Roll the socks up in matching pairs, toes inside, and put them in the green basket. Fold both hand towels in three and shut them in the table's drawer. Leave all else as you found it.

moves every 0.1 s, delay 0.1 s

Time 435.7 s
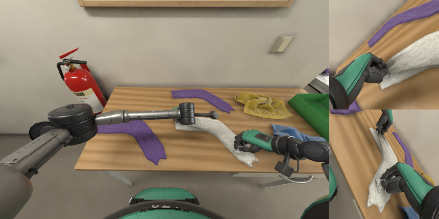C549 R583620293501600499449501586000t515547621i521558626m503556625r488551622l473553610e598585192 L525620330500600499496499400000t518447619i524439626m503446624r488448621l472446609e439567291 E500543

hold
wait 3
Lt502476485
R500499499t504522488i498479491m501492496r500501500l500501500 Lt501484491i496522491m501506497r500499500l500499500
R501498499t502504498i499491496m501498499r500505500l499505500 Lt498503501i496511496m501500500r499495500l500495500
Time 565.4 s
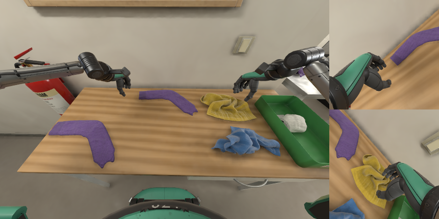C549 R589588346503599489476511596051t515515625i521580626m504580625r487581622l472582609e619564251 L452592361501600506484506401042t515482624i521425625m504424625r488424621l472422609e389531271 E500543

R456505506504490502500t500506499i500496499m500497499r500497500l500498500 L513509523499497501500t500499500i500499500m500499500e521501522
R458506505504490501500t500497500i500499500m500498500 L512509523499496501500t500496500i500502500m500501500e522501521
R459508505504490501500t500498500m500498500r500498500l500498500 L511510523499496500500t500502500i500501500e522502519
R459511505504490502500 L511512521499497500500i500501500
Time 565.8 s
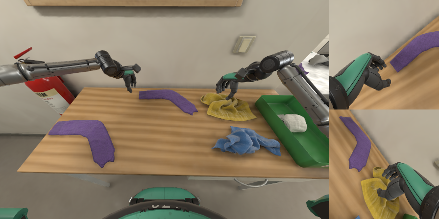C549 R570591348502600495462505592044t515519624i521577625m504578625r487578622l472580609e613569256 L458596371501600503489504401039t515479624i521426625m504424625r488424621l472422609e398531281 E500543

R460515505503490502500t500500501i500499500m500498500r500498500l500498500 L511515520499497500500t500502500
R462521505503490502500t500504500i500498500m500499500 L511516520500496500500
R464526505503490502500t500502500m500498500r500498500 L511518519500496501500
R467529504503491502500m500499500l500499500 L510519517500497501500
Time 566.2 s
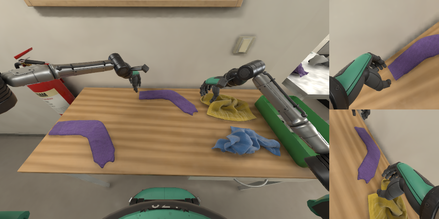C549 R553598351500600500448500585042t515519625i521576625m504576625r487576622l472578609e607575261 L463603380501600502495502400040t515481624i521426625m504425625r488424621l472422609e408535288 E500543

R472527503503492502500m500501500 L509518515499497500500
R479522502503493501500m500499500 L507514511
R485516501502495501500m500499500 L505509507500498500500
R492508500 L502505503
